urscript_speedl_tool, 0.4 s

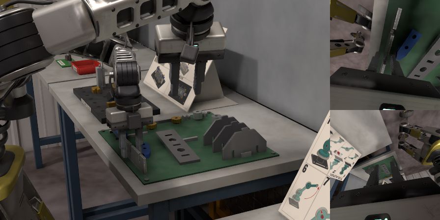R 27 267 925, -7 92 40, -99 -1 -16, 30. L -108 544 1302, 0 100 0, 92 0 38, 30. Base. Camera 1395, -1 32 95, 100 4 0

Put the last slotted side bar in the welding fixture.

speedl(in_tool([0.000, 0.000, 0.000, 0.00, 0.00, 0.00]), a=5) # right
rq_move(186) # right
speedl(in_tool([0.000, 0.000, 0.001, 0.00, 0.00, 0.00]), a=5) # left
rq_move(255) # left
set_base([0.000, 0.000, 0.000])
